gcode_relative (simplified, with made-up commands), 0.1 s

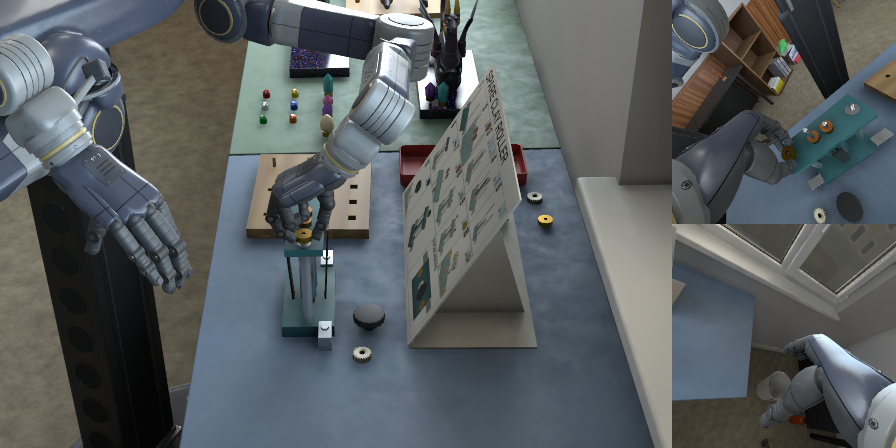R 362 -471 386, 0 0 -100, 100 0 0, 96, tips 15 -12 123, 21 106 124, 4 106 125, -13 107 122, -28 104 102. L 363 -96 185, -1 0 -100, 94 34 -1, 20, tips 15 -29 125, 24 -64 126, 6 -64 125, -10 -43 57, -22 -41 52. Base. Camera 1014 -1256 1100, -38 73 -56, 90 44 -3

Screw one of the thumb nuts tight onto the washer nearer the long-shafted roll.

T1 G91 G1 X-0.1 Y-0.4 Z-0.1
T2 G91 G1 X-0.9 Y0.4 Z0.3 A0.0 B0.2 C5.4 S21.8
T2 M100 (thumb) -0.8 1.1 0.1
T2 M100 (index) 0.1 -1.4 0.2
T2 M100 (middle) 0.0 -1.3 0.1
